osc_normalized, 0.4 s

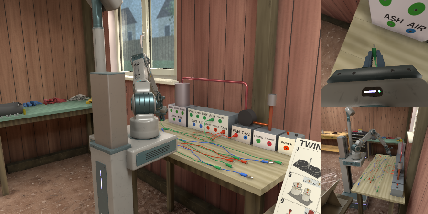R 605 381 54, 48 16 -86, 32 -95 0, 12. Base. Camera -765 -890 522, 71 67 -19, 68 -73 -2

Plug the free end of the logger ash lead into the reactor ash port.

[0.059, -0.043, 0.001, 0.002, -0.006, -0.434, 0.86, 0.000, 0.000, 0.000]
